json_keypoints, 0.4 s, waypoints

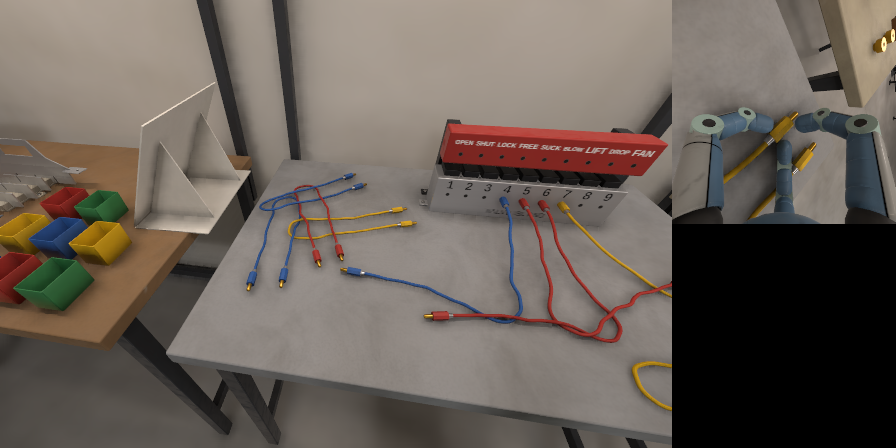R 353 -495 870, 5 -63 -78, -84 -45 31, 28, tips 0 -22 132, 19 11 133, -19 11 133. Base. Camera 92 223 1318, 75 11 -66, 14 -99 0
{"arm": {"points": [346.6, -419.9, 963.6, 373.0, -484.5, 863.1, 332.8, -506.0, 877.8], "thumb": [0.0, -21.6, 132.2], "index": [19.1, 11.1, 132.6], "middle": [-18.9, 11.4, 132.8]}, "base": [0.0, 0.0, 0.000]}

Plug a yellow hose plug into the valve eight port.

{"arm": {"points": [346.8, -420.5, 957.3, 368.8, -487.5, 858.4, 336.7, -504.7, 870.3], "thumb": [0.0, -17.6, 133.2], "index": [15.1, 8.1, 132.6], "middle": [-14.9, 8.4, 132.9]}, "base": [-0.2, 0.1, 0.001]}
